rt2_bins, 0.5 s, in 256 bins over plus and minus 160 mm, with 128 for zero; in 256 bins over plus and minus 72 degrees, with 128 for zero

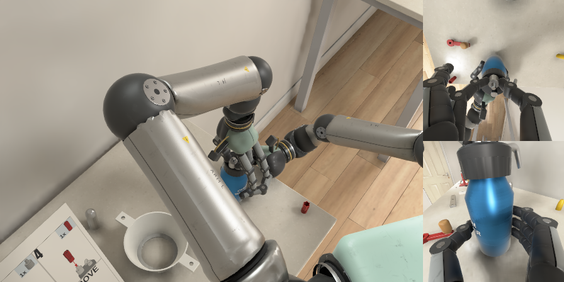R 529 125 53, -29 95 -9, 96 29 0, 63, tips 0 -42 144, 23 38 146, 0 38 146, -23 38 146. L 513 145 179, 0 -1 -100, 84 55 -1, 13, tips 0 17 145, 23 -77 145, 0 -14 147, -23 -80 144. Base. Camera -87 417 1139, 56 -20 -80, -28 -96 4

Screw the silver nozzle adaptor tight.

0 128 128 128 128 128 128 158 128 128 128 128 128 128 128 128 128 128 128 128 128 129 128 128 128 23 255 128 128 128 128 128 128 128 128 128 128 128 128 128 128 128
